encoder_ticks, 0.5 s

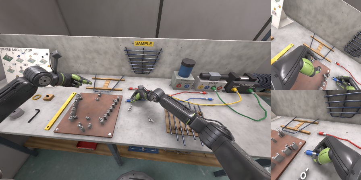R joints 52 15 -63 75 55 -41 53, 570 83 15, -14 65 -75, 99 17 -3, 4, tips 15 32 125, 16 57 126, 7 44 65, -10 42 58, -21 41 53. L joints 33 72 -22 111 68 -60 97, 525 325 192, 35 -71 -61, -71 -63 32, 15, tips 15 -26 124, 15 -68 125, 6 -43 74, -10 -41 66, -22 -39 59. Torso joints 428. Base. Camera 105 11 553, 72 7 -69, 10 -99 0
2641,2223,1333,2897,2668,1584,2652,4,15,32,125,16,57,126,7,44,65,-10,42,58,-21,41,53,2420,2865,1793,3316,2823,1363,3147,15,15,-26,124,15,-68,125,6,-43,74,-10,-41,66,-22,-39,59,428,0,0,2048

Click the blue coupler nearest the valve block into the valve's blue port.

2679,2257,1345,2965,2682,1527,2691,15,15,26,124,15,67,125,6,43,72,-11,42,62,-21,39,58,2472,2728,1740,3140,2907,1448,2769,15,15,-26,124,15,-68,125,6,-44,74,-10,-40,65,-21,-40,59,428,0,0,2048
